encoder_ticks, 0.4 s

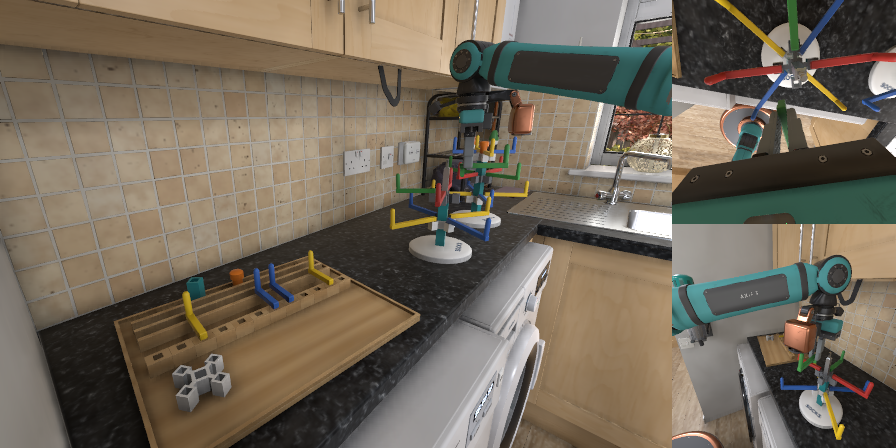R joints -5 6 72 -1 104 140, 686 50 256, -3 -3 -100, 70 -72 0, 11. Base. Camera 132 698 363, 85 -43 -31, -46 -89 -2
1990,2114,2867,2032,3232,3646,11,0,0,2048

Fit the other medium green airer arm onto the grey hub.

2012,2121,2906,2044,3166,3701,0,0,0,2048
